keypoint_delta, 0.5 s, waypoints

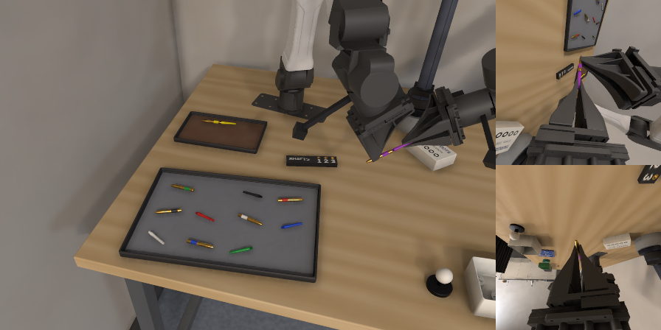R 225 482 601, 55 84 -4, -11 12 99, 5. L 290 462 613, -88 46 13, -45 -89 10, 3. Camera 1398, 0 64 77, 100 0 0

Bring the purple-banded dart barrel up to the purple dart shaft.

R502500500497502504498501495 L498497502508514500504504493
